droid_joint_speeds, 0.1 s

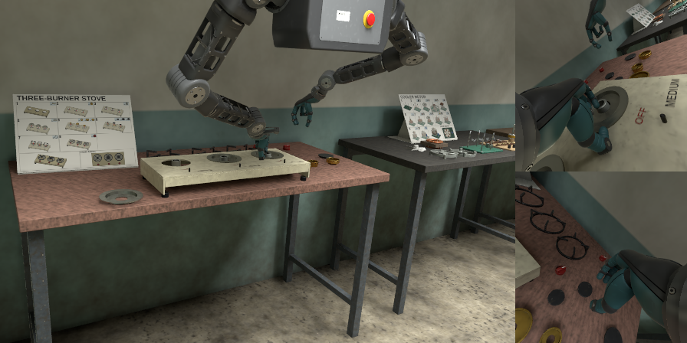R joints 5 69 -35 102 45 -33 26, 480 -403 175, 0 0 -100, 99 17 0, 45, tips 15 17 124, 24 76 126, 6 77 126, -10 40 66. L joints 31 20 -88 88 -10 -30 60, 377 -114 79, 13 -24 -96, -65 71 -26, 27, tips 15 -16 107, 17 -71 108, 7 -44 73, -10 -41 65. Torso joints 588. Base. Camera -907 965 490, 74 -61 -27, -62 -78 6

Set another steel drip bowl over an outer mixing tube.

[0.02, 0.00, 0.00, -0.01, 0.02, 0.00, -0.02, 0.54, 0.000, 0.000, 0.000, 0.000, 0.000, 0.000, 0.000, 0.000, 0.000, 0.000, 0.000, 0.000, 0.09, 0.07, -0.03, 0.16, 0.16, -0.09, -0.07, 0.69, 0.000, 0.000, 0.000, 0.000, 0.000, 0.000, 0.000, 0.000, 0.000, 0.000, 0.000, 0.000, 0.000, 0.000, 0.000, 0.00]
